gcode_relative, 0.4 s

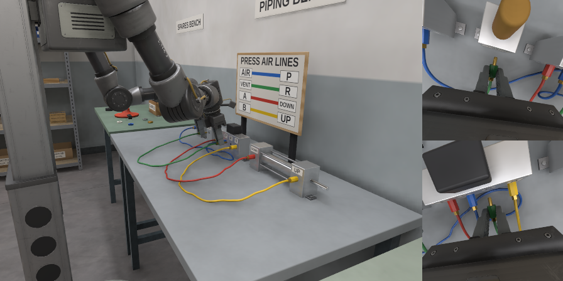R 531 10 66, 27 -4 -96, -14 -99 0, 15. L 550 200 62, 25 -1 -97, -4 -100 0, 15. Base. Camera -84 -938 394, 50 82 -28, 86 -52 1

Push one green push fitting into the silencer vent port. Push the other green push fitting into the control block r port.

T1 G91 G1 X2.0 Y0.3 Z-4.9 A0.2 B0.4 C2.0 S0.5
T2 G91 G1 X1.8 Y0.0 Z-3.0 A0.2 B-0.1 C-2.1 S0.5
